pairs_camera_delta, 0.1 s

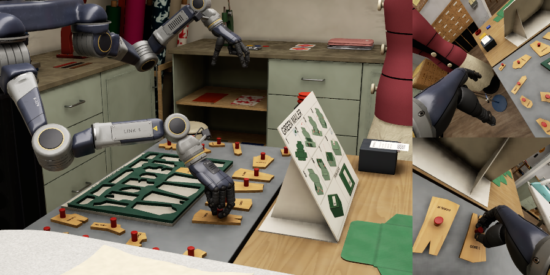R 32 186 1421, 1 96 29, 86 14 -49, 7, tips 15 36 125, 24 60 125, 6 56 125, -10 40 65, -21 39 59. L 82 -265 2004, 1 96 29, -93 -10 34, 96, tips 15 12 123, 23 -106 124, 6 -106 125, -10 -40 66, -21 -39 60. Base. Camera 612, -1 -96 -29

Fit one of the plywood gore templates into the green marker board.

R: position x=+0 y=-4 z=+1 grip=-7 thumb thumb_x=+0 thumb_y=+4 thumb_z=-1 index index_x=+0 index_y=-1 index_z=-1 middle middle_x=+0 middle_y=-1 middle_z=-1 ring ring_x=+0 ring_y=+1 ring_z=-2 little little_x=+0 little_y=+0 little_z=-2 | L: thumb thumb_x=+0 thumb_y=+0 thumb_z=+0 index index_x=+0 index_y=+0 index_z=+0 middle middle_x=+0 middle_y=+0 middle_z=+0 ring ring_x=+0 ring_y=+0 ring_z=+0 little little_x=+0 little_y=+0 little_z=+1
